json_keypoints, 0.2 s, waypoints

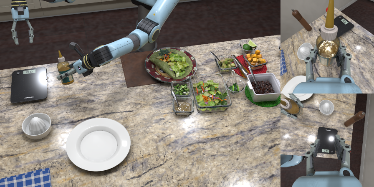R 718 -170 1176, 42 35 -84, 80 -58 16, 46. L 709 28 1075, 37 -73 -58, -93 -23 -30, 49. Camera 1458 943 2192, -56 -38 -74, -56 83 0
{"right": {"points": [667.5, -212.0, 1275.9, 691.8, -150.9, 1170.2, 744.9, -189.2, 1181.0]}, "left": {"points": [664.5, 115.4, 1144.7, 676.8, 20.3, 1064.7, 740.9, 36.5, 1085.2]}}

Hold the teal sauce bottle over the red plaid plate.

{"right": {"points": [668.6, -165.0, 1296.9, 682.8, -100.4, 1191.4, 734.5, -141.9, 1193.9]}, "left": {"points": [667.3, 79.9, 1143.6, 682.9, -14.8, 1064.7, 741.9, 0.6, 1083.7]}}
